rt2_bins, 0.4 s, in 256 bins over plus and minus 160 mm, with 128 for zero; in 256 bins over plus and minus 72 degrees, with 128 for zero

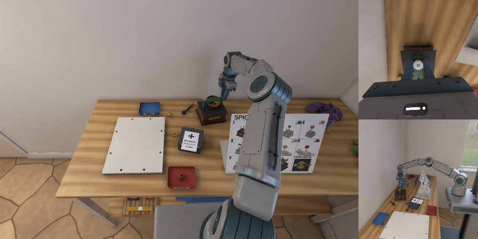R 733 -146 157, 0 0 -100, -97 -22 0, 25. Base. Head -3 49. Camera 2 146 800, 66 -3 -75, -5 -100 0

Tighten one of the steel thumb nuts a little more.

0 128 128 128 128 128 102 255 128 128 128 128 128
